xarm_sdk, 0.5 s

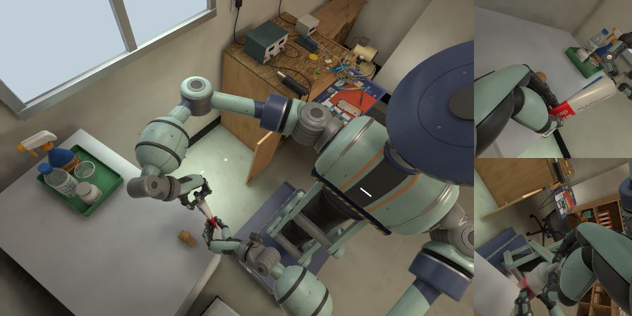R 408 -329 1034, -3 49 -87, -99 -16 -6, 5, tips 17 32 106, 18 60 108, 7 44 74, -10 40 66. L 413 -271 951, -41 -81 -41, -91 36 20, 7, tips 16 -35 125, 21 -58 126, 4 -56 125, -12 -53 122. Camera 557 -120 1785, -39 -27 -88, -68 72 8
right.set_servo_cartesian([408.0, -328.6, 1034.2, -176.1, 29.4, -79.1])
right.set_gripper_position(43)
right.move_thumb(17.3, 32.1, 106.3)
right.move_index(18.3, 60.0, 108.1)
right.move_middle(6.5, 43.9, 74.2)
right.move_ring(-10.1, 40.1, 65.8)
left.set_servo_cartesian([413.0, -270.8, 951.5, 153.6, -62.7, -87.6])
left.set_gripper_position(60)
left.move_thumb(15.5, -35.2, 125.1)
left.move_index(21.0, -57.5, 125.7)
left.move_middle(3.7, -56.4, 125.3)
left.move_ring(-12.5, -52.7, 121.8)

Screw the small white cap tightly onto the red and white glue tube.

right.set_servo_cartesian([408.0, -328.8, 1034.7, -177.0, 29.4, -81.1])
right.set_gripper_position(3)
right.move_thumb(19.0, 44.9, 99.7)
right.move_index(21.4, 45.3, 100.8)
right.move_middle(6.6, 43.9, 71.2)
right.move_ring(-10.1, 40.1, 62.8)
left.set_servo_cartesian([412.8, -270.6, 951.8, 153.5, -62.8, -87.7])
left.set_gripper_position(0)
left.move_thumb(17.3, -53.1, 119.1)
left.move_index(20.2, -43.3, 119.8)
left.move_middle(3.8, -55.5, 125.5)
left.move_ring(-12.2, -50.9, 121.1)
